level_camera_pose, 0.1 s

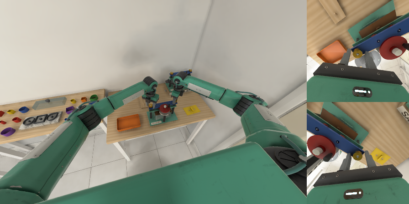R 172 599 544, 0 100 0, 50 0 87, 44. L -21 599 492, 0 100 1, 90 1 -44, 44. Base. Camera 1586, 0 75 66, 100 0 0
R543650386500600500550500587044 L495650373500600501590501456044 B500500500

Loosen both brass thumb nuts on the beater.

R543650386501600499585500553044 L495650373500600501558501418044
